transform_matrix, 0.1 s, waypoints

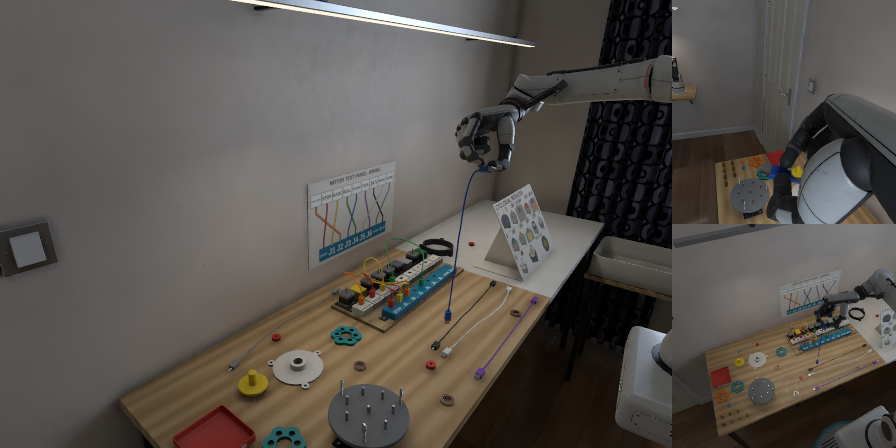R 526 67 517, -24 55 -80, 65 70 29, 1, tips 24 50 155, 26 81 157, 9 64 89, -14 62 79, -31 60 72. Base. Camera 252 981 717, 56 -75 -35, -80 -60 1
matrix: -0.724 0.648 -0.237 0.526 0.449 0.704 0.551 0.067 0.524 0.292 -0.800 0.517; gripper: 0.001; thumb: 0.024 0.050 0.155; index: 0.026 0.081 0.157; middle: 0.009 0.064 0.089; ring: -0.014 0.062 0.079; little: -0.031 0.060 0.072
base: 0.000 0.000 0.000

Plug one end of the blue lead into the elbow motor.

matrix: -0.724 0.648 -0.238 0.526 0.449 0.704 0.551 0.067 0.524 0.292 -0.800 0.517; gripper: 0.000; thumb: 0.024 0.057 0.152; index: 0.027 0.075 0.154; ring: -0.015 0.062 0.078; little: -0.031 0.059 0.071
base: -0.012 -0.085 -0.002
